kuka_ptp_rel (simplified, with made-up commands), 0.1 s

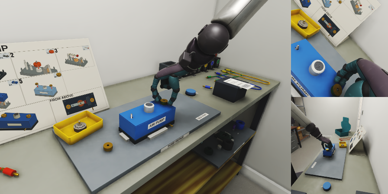R joints 22 74 41 107 27 -28 -76, 518 156 98, 0 -1 -100, 87 50 0, 30, tips 15 24 124, 24 69 125, 7 69 126, -10 41 65, -22 39 59. Torso joints 886. Camera 72 455 369, 80 -41 -45, -43 -90 5

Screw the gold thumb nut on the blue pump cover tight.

PTP_REL {A1 0.08, A2 0.21, A3 -0.02, A4 -0.10, A5 -0.17, A6 -0.03, A7 -0.03}
GRIP(20.9)
SET_index({index_x 0.3, index_y -1.2, index_z 0.0})
SET_middle({middle_x 0.7, middle_y -1.4, middle_z 0.8})
